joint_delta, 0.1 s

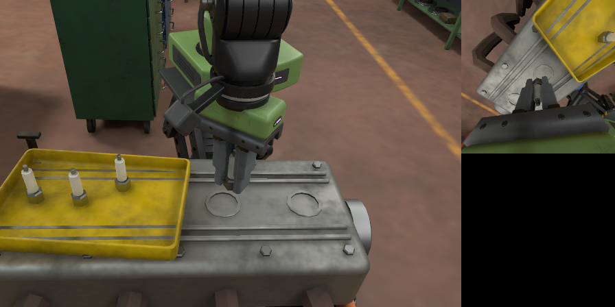R joints 26 54 -5 53 -13 73 -137, 505 -233 65, 0 0 -100, -85 -52 0, 18. Torso joints 332. Camera 818 -421 398, -67 39 -63, 45 89 7

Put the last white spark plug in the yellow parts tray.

R561533529430563539597482
